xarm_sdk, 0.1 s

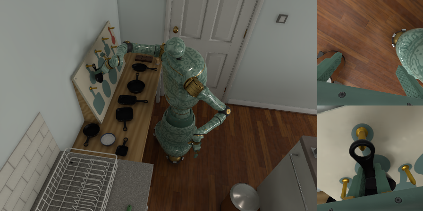R 667 -196 1158, 66 -47 -59, -57 -82 0, 19. L 159 457 696, 2 -1 -100, -24 -97 0, 110. Base. Camera 867 1153 2218, -32 -60 -73, -90 44 4
right.set_servo_cartesian([667.4, -196.3, 1158.2, 179.7, -54.0, -34.8])
right.set_gripper_position(148)
left.set_servo_cartesian([159.2, 456.7, 695.7, 179.9, -1.1, -13.9])
left.set_gripper_position(850)
base.move(0.0, 0.0, 0.0)

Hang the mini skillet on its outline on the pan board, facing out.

right.set_servo_cartesian([684.1, -208.5, 1154.6, 179.8, -54.3, -34.7])
right.set_gripper_position(0)
left.set_servo_cartesian([158.9, 456.6, 695.8, 179.9, -1.2, -13.9])
